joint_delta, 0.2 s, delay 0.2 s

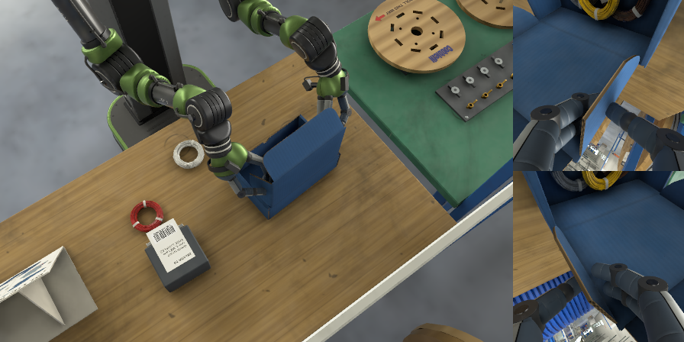R joints -14 22 98 -20 -87 -65, 709 -55 185, 62 47 -63, -16 86 48, 9, tips 0 -20 144, 12 1 144, -12 11 144. L joints -4 18 104 -17 -89 -68, 697 161 185, 67 -39 -63, 5 87 -49, 1, tips 0 16 142, 12 1 142, -12 -6 143. Torso joints 615. Base. Camera 1042 -330 1217, -33 24 -91, 59 81 0

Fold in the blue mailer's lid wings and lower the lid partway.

R474500496448502512491t500516494i500491497m500491497 L473498500446503510499t500489495i500508497m500505499 B500500500
